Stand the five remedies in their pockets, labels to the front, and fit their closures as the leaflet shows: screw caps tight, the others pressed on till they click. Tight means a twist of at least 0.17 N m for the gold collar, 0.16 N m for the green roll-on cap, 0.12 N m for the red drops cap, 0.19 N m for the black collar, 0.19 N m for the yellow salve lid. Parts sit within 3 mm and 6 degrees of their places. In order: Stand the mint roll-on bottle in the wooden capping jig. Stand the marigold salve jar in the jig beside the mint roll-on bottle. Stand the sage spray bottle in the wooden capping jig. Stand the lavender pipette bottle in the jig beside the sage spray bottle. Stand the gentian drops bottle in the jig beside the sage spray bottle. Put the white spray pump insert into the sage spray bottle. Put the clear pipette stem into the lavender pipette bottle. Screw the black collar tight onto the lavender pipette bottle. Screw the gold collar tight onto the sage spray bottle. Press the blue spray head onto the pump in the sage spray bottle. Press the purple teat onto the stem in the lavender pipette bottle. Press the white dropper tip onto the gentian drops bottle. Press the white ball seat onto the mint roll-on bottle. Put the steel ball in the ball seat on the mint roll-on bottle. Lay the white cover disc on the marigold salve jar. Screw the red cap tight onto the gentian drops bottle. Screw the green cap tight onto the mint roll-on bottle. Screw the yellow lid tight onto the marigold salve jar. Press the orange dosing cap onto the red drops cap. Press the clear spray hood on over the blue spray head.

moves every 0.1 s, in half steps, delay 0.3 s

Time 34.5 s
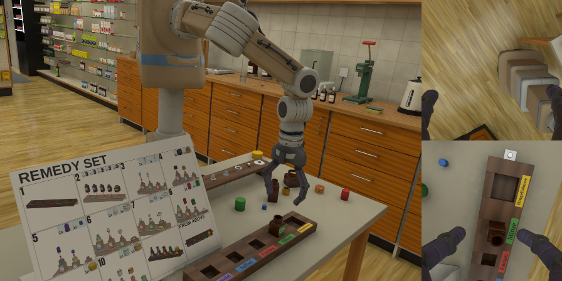C519 R557605460501600501586499449062t500460646i500539647e514504447 L529532680500600500523500403126t500575646i500426647e476446694

R539496620500416500500e588502561
R540496616500418500500
R539496618500416500500
R537498620500414500500
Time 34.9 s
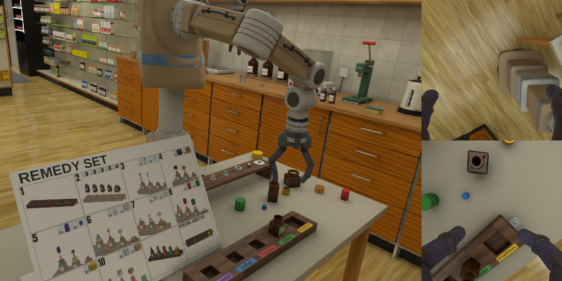C519 R566605486500600501599500511063t500460646i500539647e531506457 L529532680500600500523500403126t500575646i500426647e476446694

R538500616500416500500
R540508616500414500500
R536520605500414500500e554508609
R527530589500418498500e539508600
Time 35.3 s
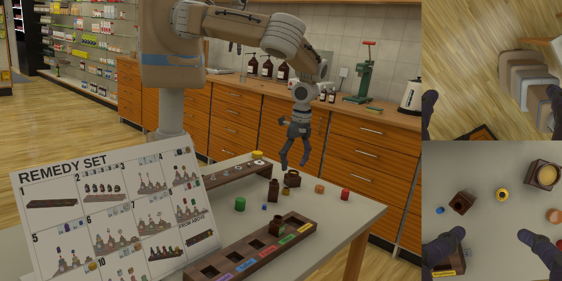C519 R575605511499600500573500568063t500460646i500539647e547507475 L529532680500600500523500403126t500575646i500426647e476446694

R520536563500430498500
R512540543500444498500
R504536521502468498500
R501524506502486498500
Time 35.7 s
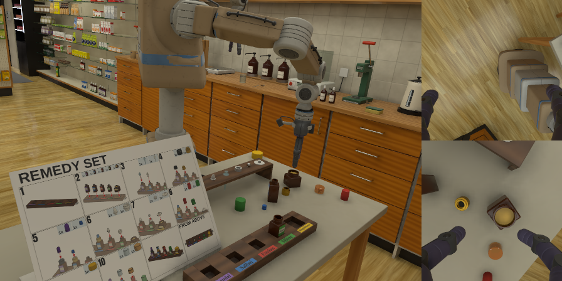C519 R582612531499600499521501598063t500460646i500539647e556509496 L529532680500600500523500403126t500575646i500426647e476445694

R498512498
hold
hold
hold
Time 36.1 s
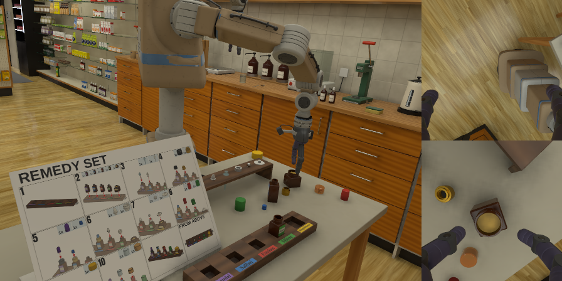C519 R583618534499600500505500600063t500460646i500539647e556513501 L529532680500600500523500403126t500575646i500426647e476446694

hold
hold
R496498497
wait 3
R496496497500526500500
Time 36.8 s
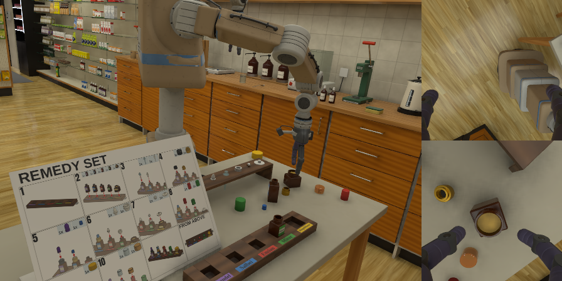C519 R583618534500600500505500600063t500460646i500539647e556513501 L529532680500600500523500403126t500575646i500426647e476446694

R495496497500554500500
R495498497500576500500
R495498497500590500500
R494498499500596500500
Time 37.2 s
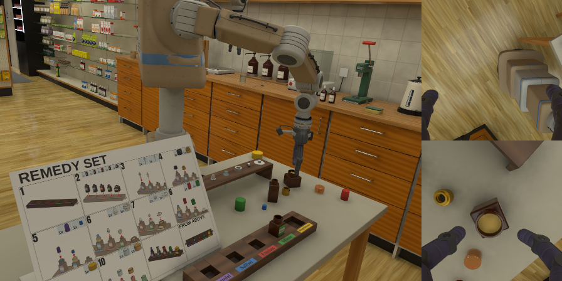C519 R583618533500600500525500597063t500460646i500539647e556514500 L529532680500600500523500403126t500575646i500426647e476446694

R494498499500594500500e498512500
R495498497500580500500
R495496497500564500500
R496498499500536500500
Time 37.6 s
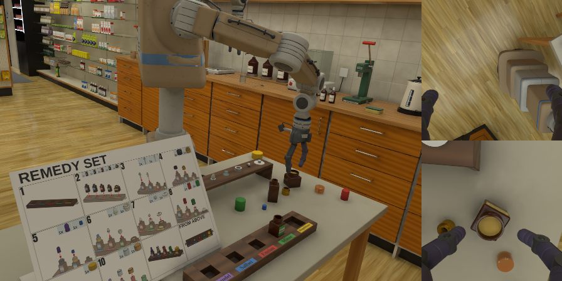C519 R582618533500600500581500559063t500460646i500539647e554518498 L529532680500600500523500403126t500575646i500426647e476446694

hold
hold
hold
R496512499t500502500i500497500
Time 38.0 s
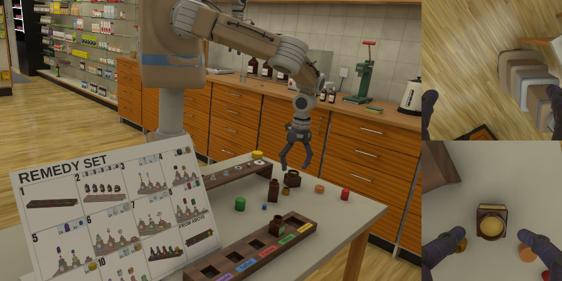C519 R582618533500600500595500532063t500460646i500539647e554519497 L529532680500600500523500403126t500575646i500426647e476446694

R496528499t500509499i500487498
R496536499t500503499i500495499
R498534500t500510498i500486497
R498524500t500504500i500496501
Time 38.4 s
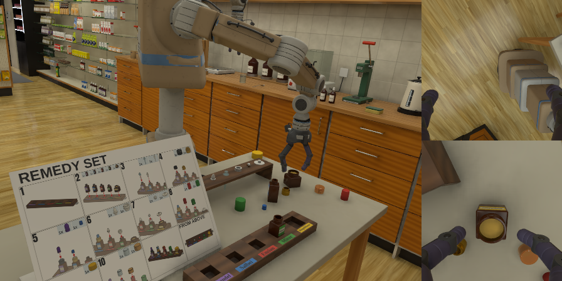C519 R582621533499600500595500532056t500463646i500535646e554521498 L529532680500600500523500403126t500575646i500426647e476446694

R498512500t500504501i500502501
R496506497t500503500i500496500
Rt500511498i500483496
Rt500518495i500473491
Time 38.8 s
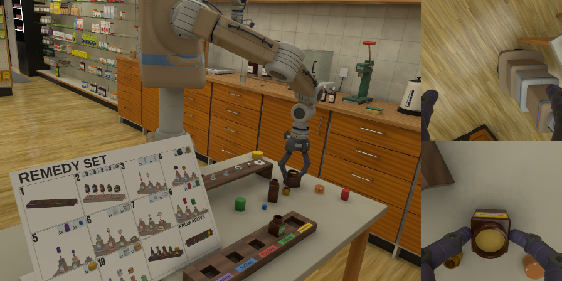C519 R582628533499600500595501532045t500469646i500530646e553525500 L529532680500600500523500403126t500575646i500426647e476446694

R498496500t500518494i500473490
Rt500521494i500471490
R498492500
R498480498t500520494
R497466495500494500500
R493450482498478500500
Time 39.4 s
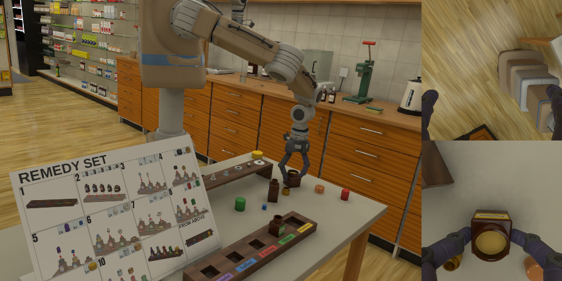C519 R582628533500600500595500532040t500471646i500527646e553525500 L529532680500600500523500403126t500575646i500426647e476446694

R490438469500458500500
R487438453500434500500
R486444440500414500500e494444448
R483452431500400502500
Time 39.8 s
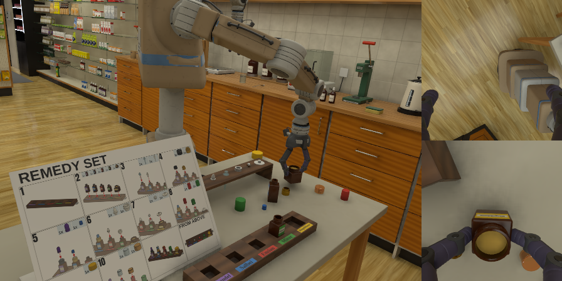C519 R581618529500600500588500548040t500471646i500528646e553518493 L529532680500600500523500403126t500575646i500426647e476446694

R482460427500394502500
R482468427498394502500
R482474425498394502500
R483480423500394500500
